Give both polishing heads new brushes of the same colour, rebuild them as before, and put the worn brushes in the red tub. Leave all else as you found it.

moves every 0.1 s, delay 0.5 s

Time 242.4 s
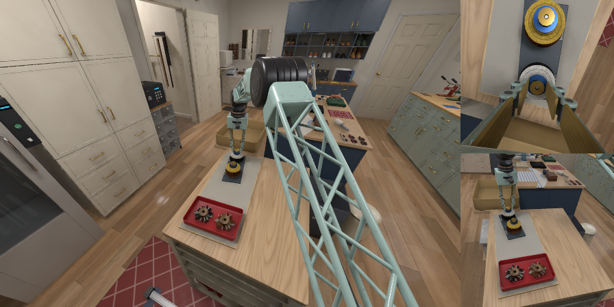C536 R511648467500600500400500508039e530523357

hold
hold
hold
hold
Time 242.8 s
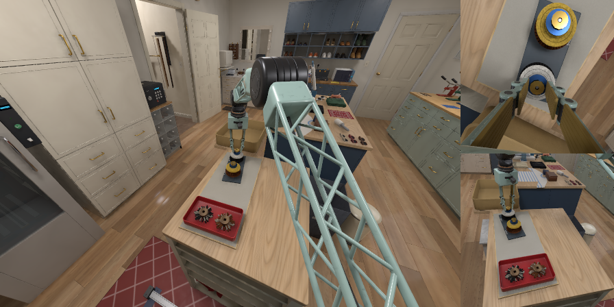C536 R511648467500600500400500502039e530523357

R500500500500517500500
R500500500500534500500
R500500500500542500500
R500500500500542500500
R500500500500542500500
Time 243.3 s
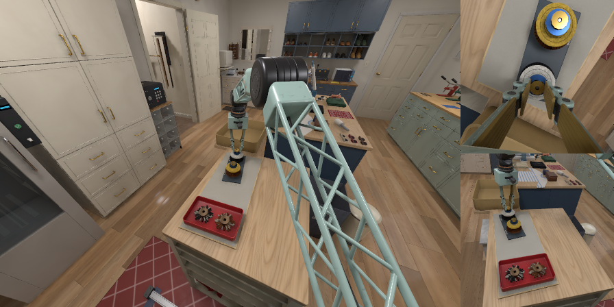C536 R511648467500600500400500502030e530523357

R500500500500542500500
R500500500500542500500
R500500500500542500500
R500500500500542500500
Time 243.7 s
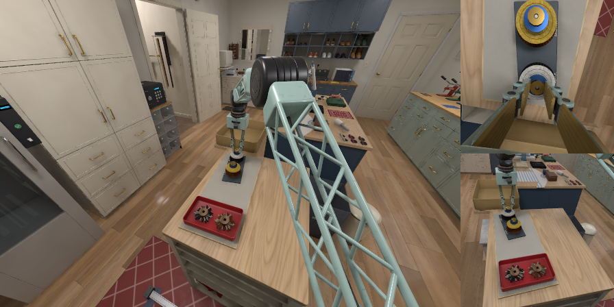C536 R511648467500600500413500549030e530522357

R500500500500541500500
R500500500500541500500
R500500500500542500500
R500500500500542500500
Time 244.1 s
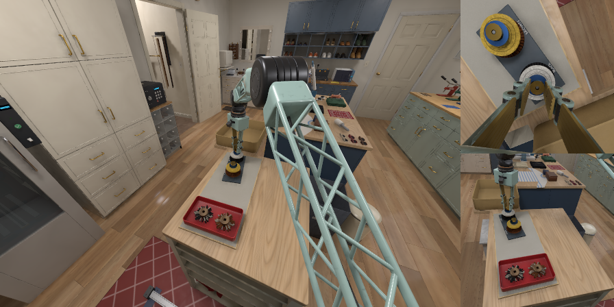C536 R511648467500600500450500587030e530522357

R500500500500542500500
R500500500500542500500
R500500500500542500500
R500500500500542500500
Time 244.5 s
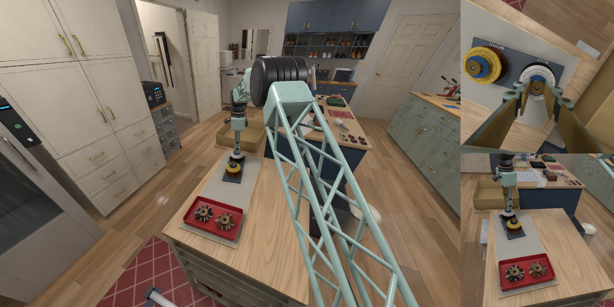C536 R511648467500600500518500598030e530522357

R500500500500542500500
R500500500500542500500
R500500500500542500500
R500500500500541500500
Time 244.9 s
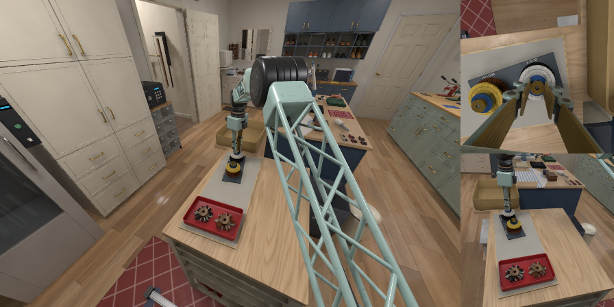C536 R511648467500600500572500569030e529522357

R500500500500542500500
R500500500500542500500
R500500500500542500500
R500500500500542500500
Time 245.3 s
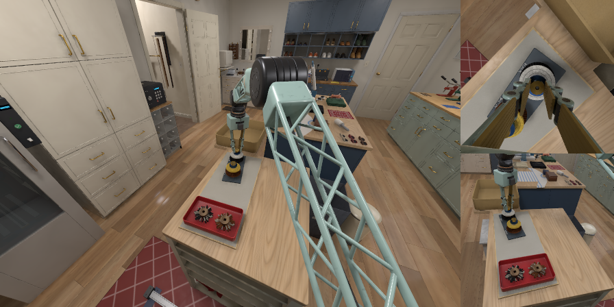C536 R511648467500600500599500514030e529523357

R500500500500541500500
R500500500500542500500
R500500500500542500500
R500500500500542500500
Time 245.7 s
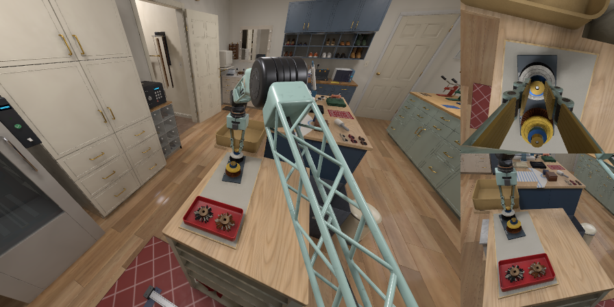C536 R511648467500600500588500453030e529523357

R500500500500542500500
R500500500500541500500
R500500500500542500500
R500500500500542500500
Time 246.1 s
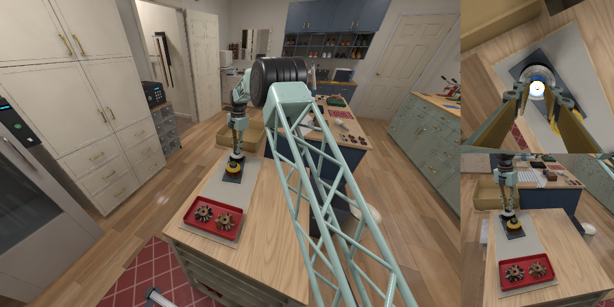C536 R511648467500600500544500410030e529523357

R500500500500542500500
R500500500500541500500
R500500500500541500500
R500500500500542500500
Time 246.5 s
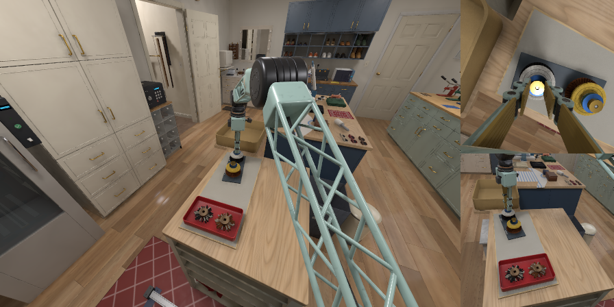C536 R511648467500600500484500401030e529523357

R500500500500537500510
R500500500500521500508
R500500500500507500500
hold
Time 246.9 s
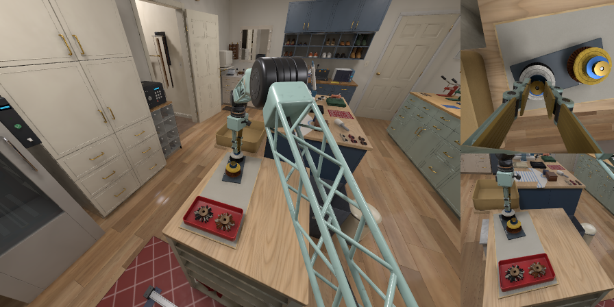C536 R511648467500600500430500429030e530523357

hold
hold
R500500500500482500500
R500500500500465500500
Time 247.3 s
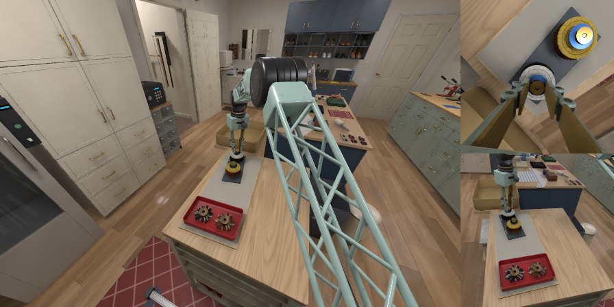C536 R511648467500600500406500465039e530523357

R500500500500458500500
R500500500500458500500
R500500500500458500500
R500500500500458500500
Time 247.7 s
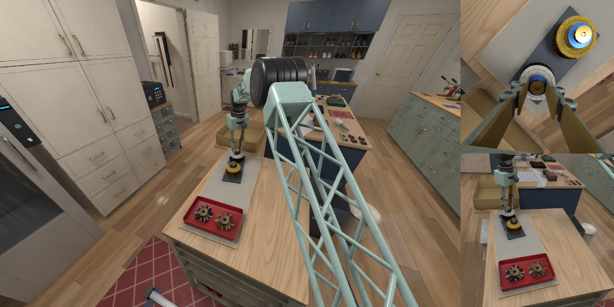C536 R511648467500600500410500456039e530523357

R500500500500458500500
R500500500500458500500
R500500500500459500500
R500500500500459500500
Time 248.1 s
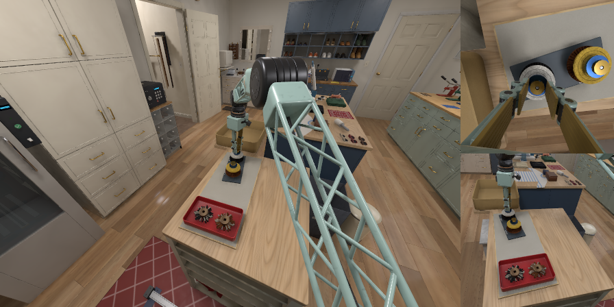C536 R511648467500600500453500412039e530523357

R500500500500458500500
R500500500500458500500
R500500500500458500500
R500500500500458500500
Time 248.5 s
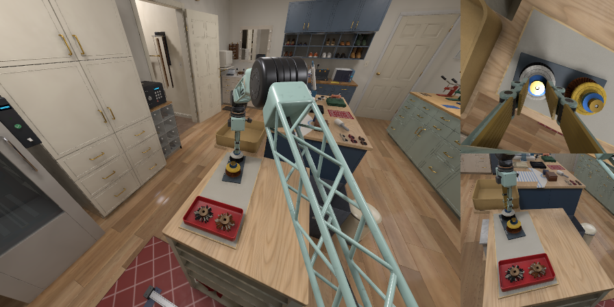C536 R511648467500600500506500400039e529523357

R500500500500459500500
R500500500500459500500
R500500500500458500500
R500500500500458500500
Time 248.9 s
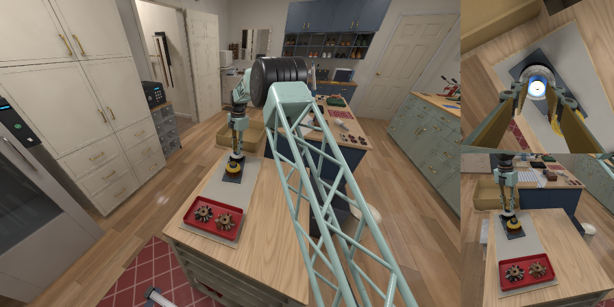C536 R511648467500600500569500428039e529523357

R500500500500458500500
R500500500500458500500
R500500500500459500500
R500500500500459500500
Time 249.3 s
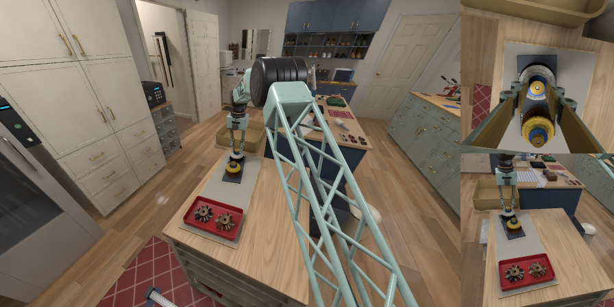C536 R511648467500600500596500474039e530523357

R500500500500458500500
R500500500500458500500
R500500500500459500500
R500500500500459500500
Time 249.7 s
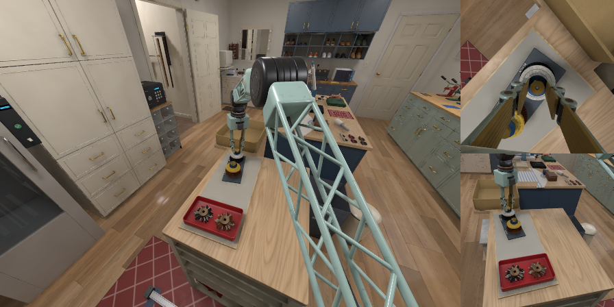C536 R511648467500600500591500542039e530523357

R500500500500458500500
R500500500500458500500
R500500500500458500500
R500500500501458500500
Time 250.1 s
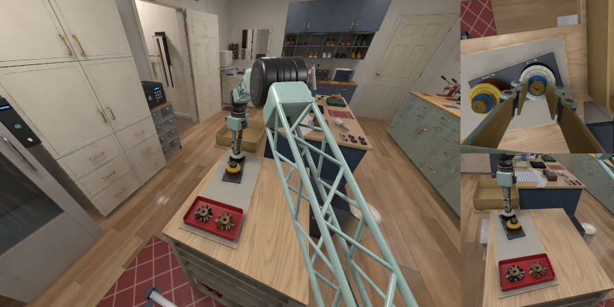C536 R511648467500600500549500587039e530523357

R500500500501458500500
R500500500500458500500
R500500501500458500500
R500500500500459500500
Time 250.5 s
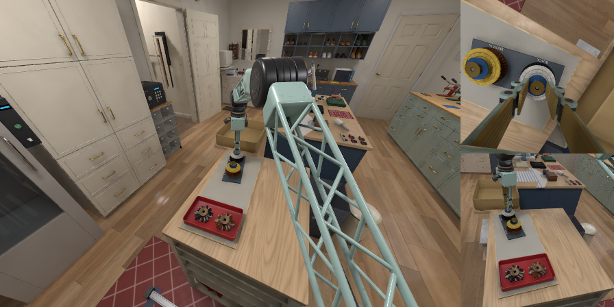C536 R511648467500600500497500600039e530523358

R500499499500459500500
R500500500500458500500
R500501500500458500500
R500500500500464500500
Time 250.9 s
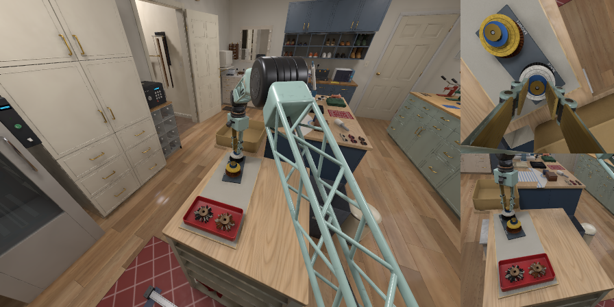C536 R511648467500600500432500574039e530523357

R500500500500479500500
hold
hold
R500500500500501500481
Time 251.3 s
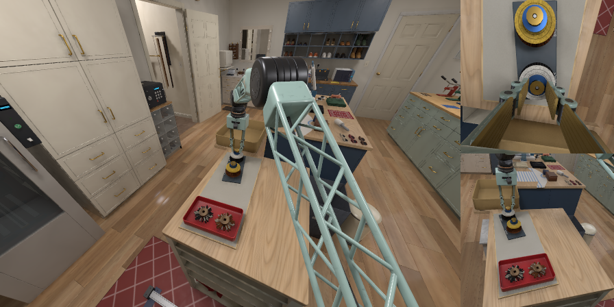C536 R511648467500600500404500528039e530523357

hold
hold
hold
hold
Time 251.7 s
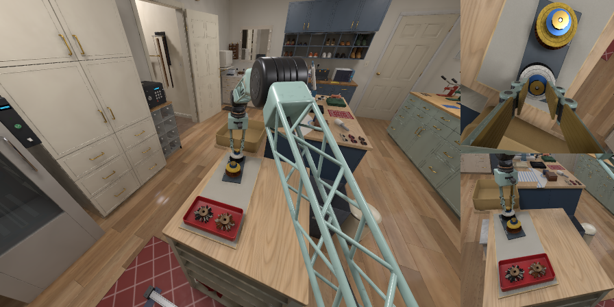C536 R511648467500600500400500501039e530523357

hold
hold
hold
R500500500500517500500
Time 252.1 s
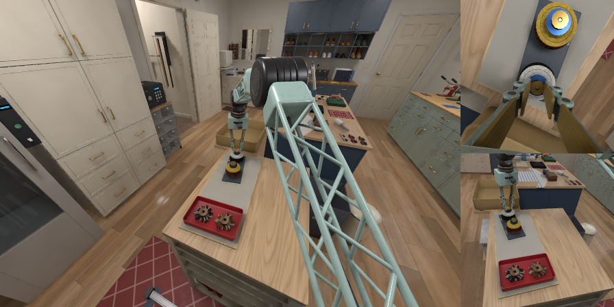C536 R511648467500600500400500502029e530523357

R500500500500535500500
R500500500500542500500
R500500500500542500500
R500500500500542500500
R500500500500542500500
R500500500500542500500
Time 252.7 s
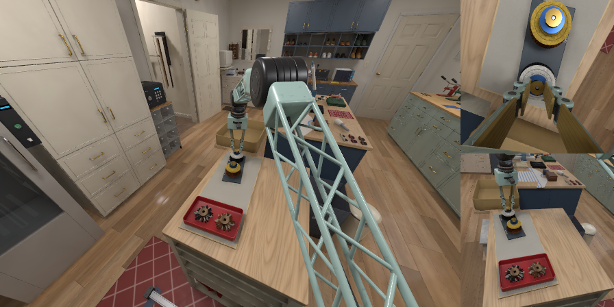C536 R511648467500600500404500527029e530523357

R500500500500541500500
R500500500500542500500
R500500500500542500500
R500500500500542500500
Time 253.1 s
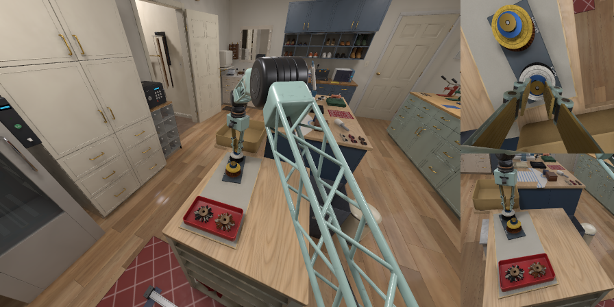C536 R511648467500600500438500578029e530523357

R500500500500542500500
R500500500500541500500
R500500500500541500500
R500500500500542500500
